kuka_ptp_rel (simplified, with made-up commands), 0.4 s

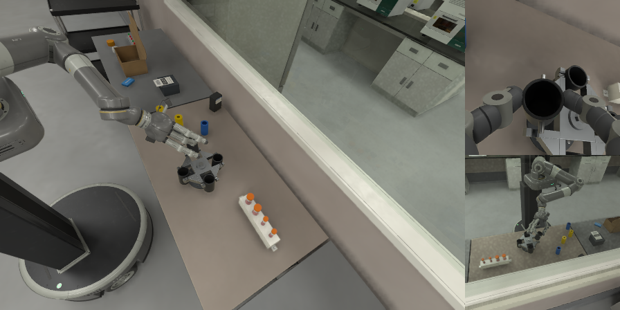R joints -53 104 -68 139 5 -75 -170, 534 -231 151, 67 -41 -63, -18 -90 39, 39, tips 0 -32 176, 30 95 176, 0 30 178, -30 94 177. Torso joints 766. Camera 226 -703 788, 48 38 -79, 72 -69 11

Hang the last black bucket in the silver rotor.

PTP_REL {A1 1.53, A2 0.66, A3 2.44, A4 -1.54, A5 2.86, A6 0.49, A7 -2.22}
GRIP(24.3)
